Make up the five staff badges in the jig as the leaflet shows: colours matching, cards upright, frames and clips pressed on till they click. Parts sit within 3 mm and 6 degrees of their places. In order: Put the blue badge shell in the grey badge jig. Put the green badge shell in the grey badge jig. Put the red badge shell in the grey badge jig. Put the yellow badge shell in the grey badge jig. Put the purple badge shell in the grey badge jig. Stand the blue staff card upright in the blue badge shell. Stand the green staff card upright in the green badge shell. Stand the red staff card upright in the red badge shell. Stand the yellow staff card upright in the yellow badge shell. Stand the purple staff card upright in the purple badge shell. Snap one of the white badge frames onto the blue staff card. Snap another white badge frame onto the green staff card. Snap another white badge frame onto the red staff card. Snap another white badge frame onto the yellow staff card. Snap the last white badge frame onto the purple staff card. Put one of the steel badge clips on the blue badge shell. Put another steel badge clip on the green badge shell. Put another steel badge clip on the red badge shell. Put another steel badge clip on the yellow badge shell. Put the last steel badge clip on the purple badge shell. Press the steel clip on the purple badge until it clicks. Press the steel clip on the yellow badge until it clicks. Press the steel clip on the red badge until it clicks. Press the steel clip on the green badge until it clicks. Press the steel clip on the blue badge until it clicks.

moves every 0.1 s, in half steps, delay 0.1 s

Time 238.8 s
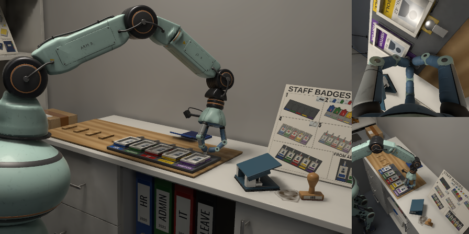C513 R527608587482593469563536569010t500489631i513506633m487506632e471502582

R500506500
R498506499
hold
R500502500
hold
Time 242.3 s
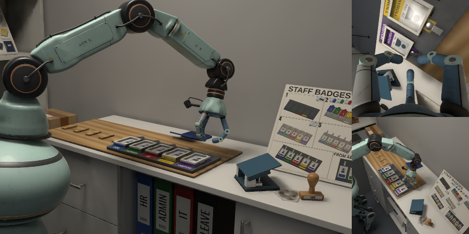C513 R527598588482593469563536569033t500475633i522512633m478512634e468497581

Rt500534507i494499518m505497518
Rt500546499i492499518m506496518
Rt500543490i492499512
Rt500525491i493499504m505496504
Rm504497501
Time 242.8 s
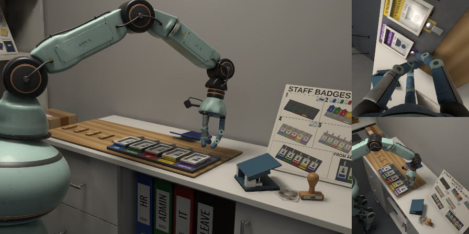C513 R527598588482593469563536569030t500526635i517514655m482510655e468497581

Rt500501500i496498499m503498499
Rt500494504i491493490m505497491
Rt500483510i497495477m504498475
Rt500473513i504498461m500501461
Rt500477509i511503463m493505463
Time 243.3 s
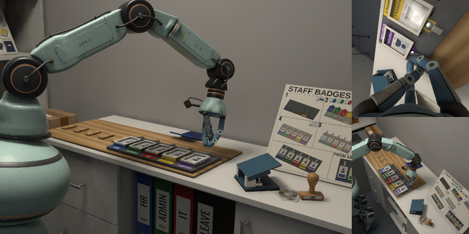C513 R527598588482593469563536569010t500522639i506505639m491504639e468497581

Rt500482508i506505478
Ri501503487m498504491
Rt500494503i502502496m498502497
Rt500496501
R510502491501500503500
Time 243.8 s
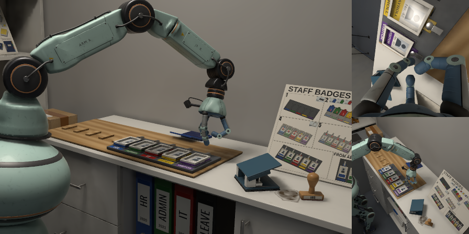C513 R527598588482593469563536569010t500502647i516509608m484510610e468497581

R524506473504496506500m500500499
R535510461506494508500
R538510458506492508500
R528508468504494506500
R514504484
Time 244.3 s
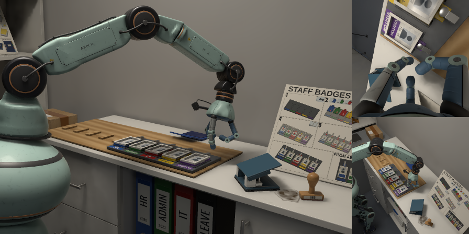C513 R535600579477593472557536573009t500500647i516510608m484510608e474504575

hold
hold
hold
hold
R482504515
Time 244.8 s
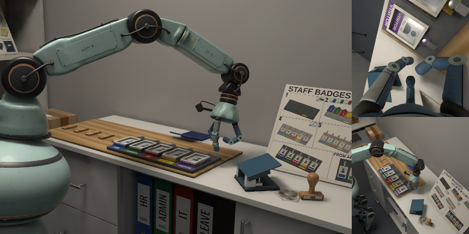C513 R535601579477593472557536573009t500500647i516510608m484510608e475504575

R464510530
R457512538498498499500
R463510534
R476512519499500502500
R492514506
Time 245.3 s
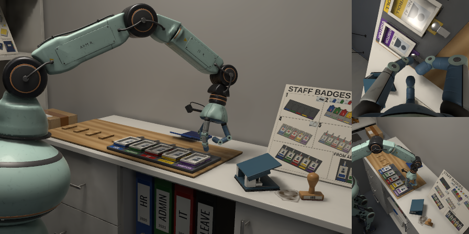C513 R526604586478593471557537574009t500500647i516510608m484510608e471500580

R499516502
R502516501
R500518500
R500526500
R500532500
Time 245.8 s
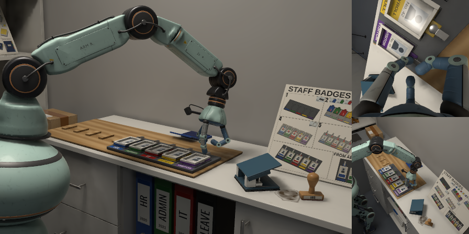C513 R526606586477593470557537573009t500500646i516510608m484510608e471502580

R500534500
R500536500
Rt500502501
Rt500501501
Rt500502501
R500534500
R500524500
R500514500t500503501
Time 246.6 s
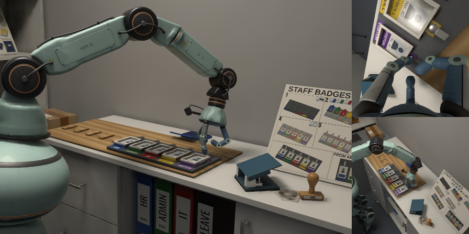C513 R527606587477593470557537573010t500499646i516510608m484510608e472502580

R498504499
R498496499
R500488500t500501500
R497480501
R476480513t500498500
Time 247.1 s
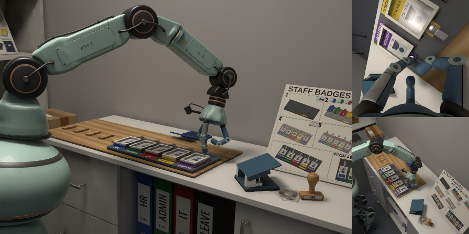C513 R526603587477593471557537573011t500502647i516510608m484510608e470500580

R460482524
R469490521
hold
R500500500
hold
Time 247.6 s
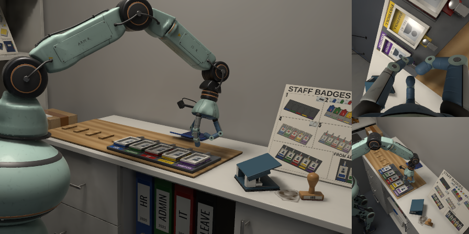C513 R521601590477593471557537573009t500500647i516510608m484510608e467495582

hold
hold
R482506515
R466512530
R458514536
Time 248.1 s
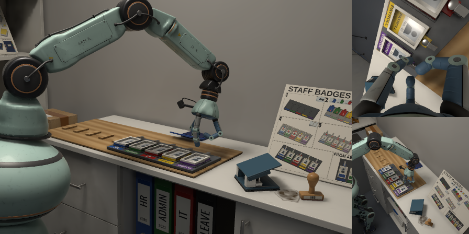C513 R518601592477593471557537573009t500500647i516510608m484510608e465494583

R461514533
R476512519
R491514507
R500516500
R500516500
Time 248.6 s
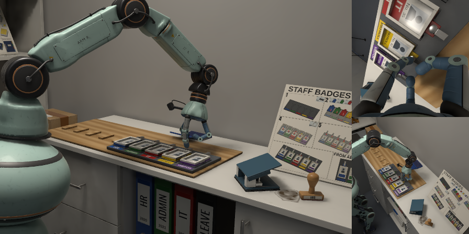C513 R511605598477593471557537573010t500500647i516510608m484510608e464494586

R500520500
R501526498
R501532498
R501536498t500501500
hold
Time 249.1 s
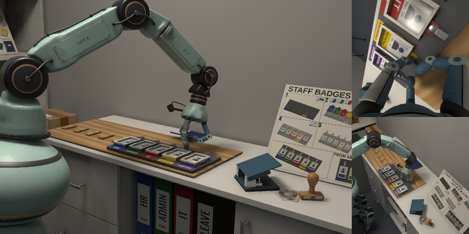C513 R511605598477593470557537573010t500499646i516510608m484510608e464495587

R500536500t500502500
hold
Rt500502501
R501534498
R501524498
R501514498t500503501
R501504498
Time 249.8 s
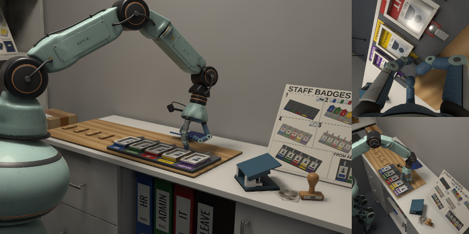C513 R511605598477593470557538573009t500500647i516510608m484510608e464495587

R500496500
R500488500
R497480501
R479480512t500499500
R460484524500498500500
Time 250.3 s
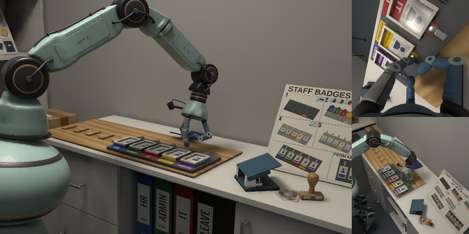C513 R511602598477593471557537573010t500502647i516510608m484510608e462491586

R468490518
Rt500499500
hold
hold
hold
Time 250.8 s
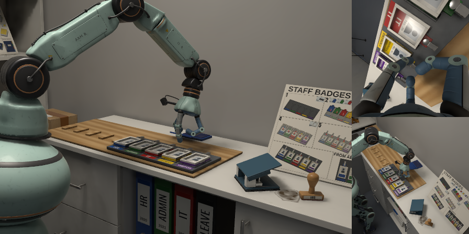C513 R506600601477593470556537574009t500500647i516510608m484510608e459489588

hold
R466512530
R438522557501502503500
R453520543
R485516514
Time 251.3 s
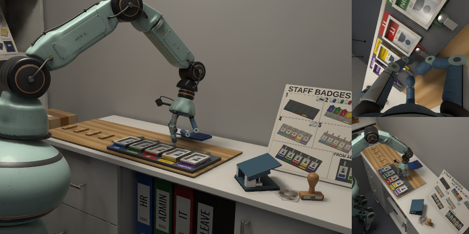C513 R497603609476593471556538574009t500500647i516510608m484510608e456489592

R500514500
R503516499
R500520500
R500526500
R500532500
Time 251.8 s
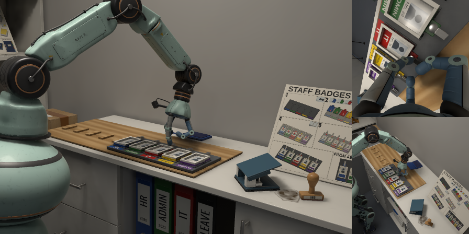C513 R497605609476593471556538573010t500500646i516510608m484510608e457490593

R500536500
hold
R501536498t500502500
hold
Rt500503500
R500534500
R500524500
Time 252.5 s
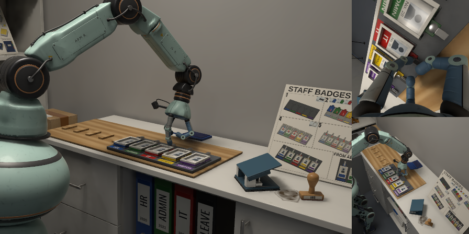C513 R497606609476593471556538573010t500499646i516510608m484510608e457491593

R500514500t500503501
R500504500t500503501
R501496498
R501488498
R497480503
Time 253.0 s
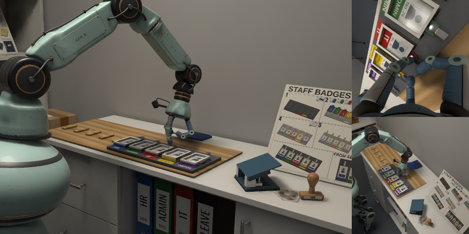C513 R497604609476593471556538574010t500502647i516510608m484510608e456489592

R476480515t500499500
R459484526t500498500
R470490519
hold
R500500500
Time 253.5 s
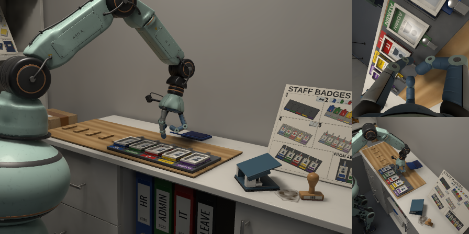C513 R491600613476593471556538574009t500500647i516510608m484510608e452485593

hold
hold
R480506514
R462512529
R458514536499500497500
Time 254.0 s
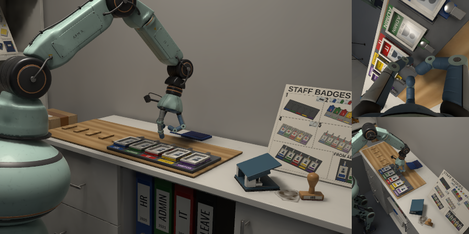C513 R487602616476593471556538574009t500500647i516510608m484510608e451485595

R460514535
R474512520
R492514506
R500516500
R502516501
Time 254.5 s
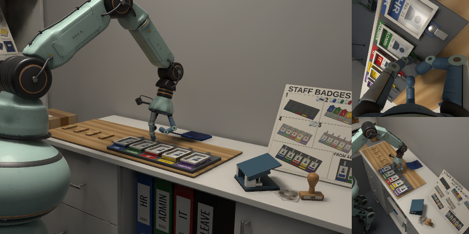C513 R481605621477593470557538573010t500500647i516510608m484510608e449486598

R502520501
R500526500
R500532500
R501536498t500502500
R501536498
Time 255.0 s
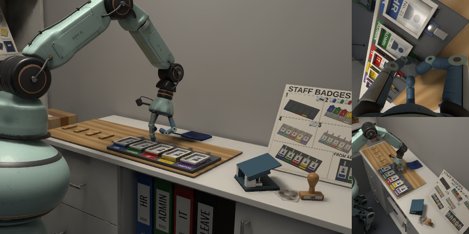C513 R481606621477593470557538573010t500499646i516510608m484510608e449487599

Rt500503500
R500536500
hold
R500534500t500504500
R500526500
R500514500
R500506500t500504500
R501496498
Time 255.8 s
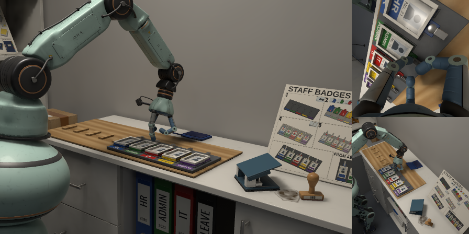C513 R481605621477593470557538573009t500500647i516510608m484510608e449487599

R501488498
R497482503t500500499
R478480514t500498500
R460484522t500497500
R469490517
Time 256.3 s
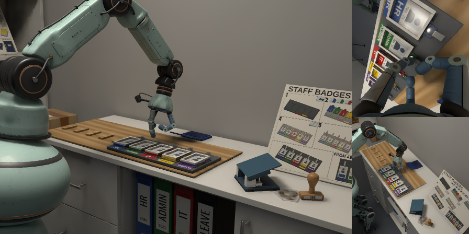C513 R478601623477593471557537573010t500501646i516510608m484510608e445483599

hold
hold
R500502500
hold
hold
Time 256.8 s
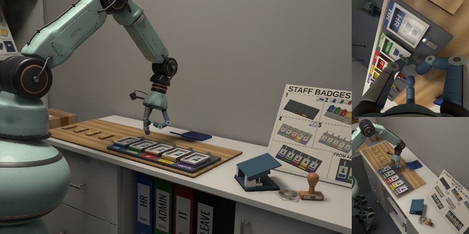C513 R475600625477593471557537573009t500500646i516510608m484510608e445483599

R482506515
R464510530
R458512536
R461512533502498501500
R476514519
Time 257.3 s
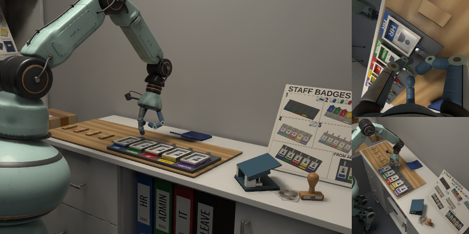C513 R468603631477593470557537573009t500500646i516510608m484510608e441484603

R492514506
R500514500
R500516500
R500518500
R500526500
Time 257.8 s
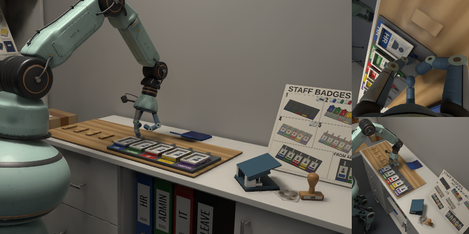C513 R466605632477593471556537574009t500500646i516510608m484510608e441485604

R500532500
R500534500t500502501
R502534501t500501502
R502534501
hold
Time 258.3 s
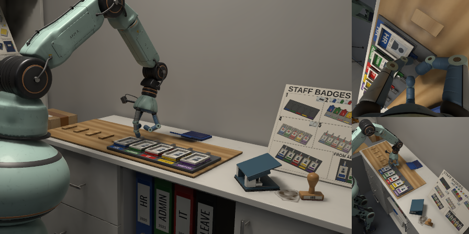C513 R466606632477593471556537574010t500499645i516510608m484510608e442486605

hold
R500524500t500502502
R501514498
R501504498
R501496498
R500488500t500500501
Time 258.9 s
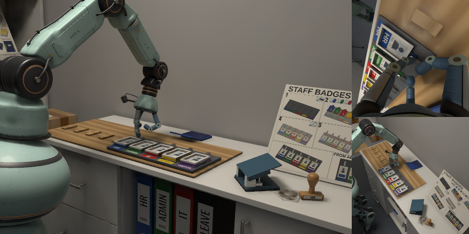C513 R466605632477593471556537574010t500501647i516510608m484510608e441485604

R501480498t500499500
R502470488503500497500t500499499
R503458478508500494500
R505442468512500491500
R507430462514500490500
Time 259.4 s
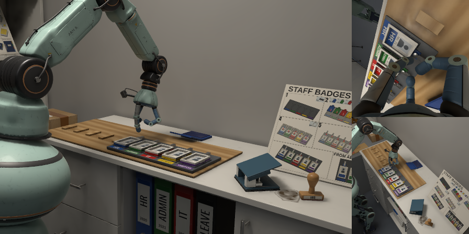C513 R467597629480595475557532576009t500500647i516510608m484510608e437475597

R508428458515500488500
R508428458514500490500
R505442468511500493500
R503458478506500494500
R502480488503500497500
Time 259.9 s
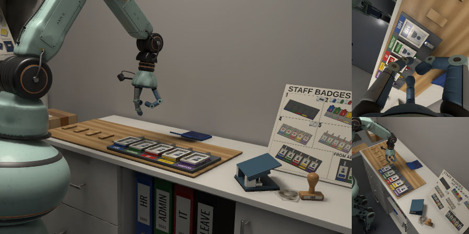C513 R469579620489599487559517579009t500500647i516510608m484510608e427460581

hold
hold
hold
Rt500496501i501500504m499500504
Rt500476507i508504521m492505521
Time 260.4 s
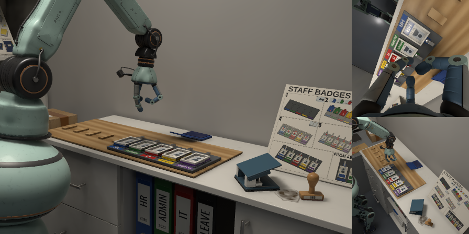C513 R469577619490599488560516579009t500500647i516510608m484510608e427460581

Rt500447507i529516537m471516537
Rt500437502i543525533m457525533
Rt500443493i545526517m455526517
Rt500466492i530517503m470517503
Rm486508498
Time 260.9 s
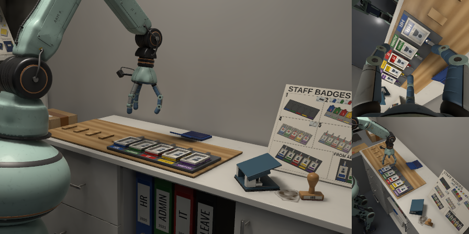C513 R469577619490599488560516579130t500427650i563536648m437537648e427460581

hold
hold
hold
hold
hold
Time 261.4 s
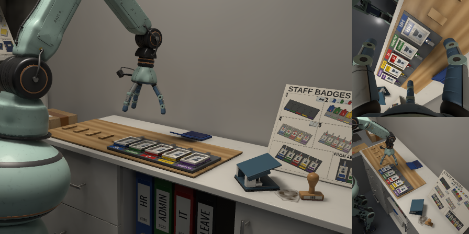C513 R469577619490599488560516579142t500418647i571541647m429541647e427460581

hold
hold
hold
hold
hold
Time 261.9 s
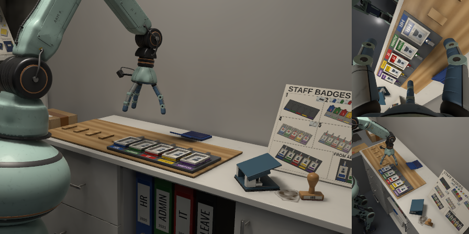C513 R469577619490599488560516579142t500418647i571541647m429541647e427460581

done
